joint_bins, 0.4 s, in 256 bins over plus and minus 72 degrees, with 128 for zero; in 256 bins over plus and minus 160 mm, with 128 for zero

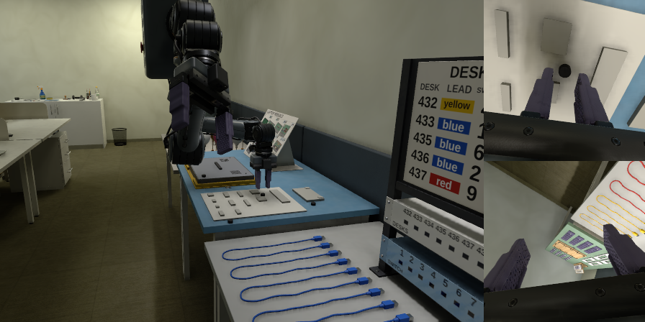R joints -6 6 94 134 4 -98 -44, -14 -706 389, -10 -67 -74, 75 43 -49, 94. L joints 1 -2 -32 90 -43 -92 -15, 335 -9 51, 0 0 -100, 100 0 0, 30. Torso joints 624. Base. Camera -108 -1265 490, 26 93 -25, 96 -27 1

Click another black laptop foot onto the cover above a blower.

128 128 128 128 128 128 128 255 132 132 121 120 132 138 131 80 128 128 128 128
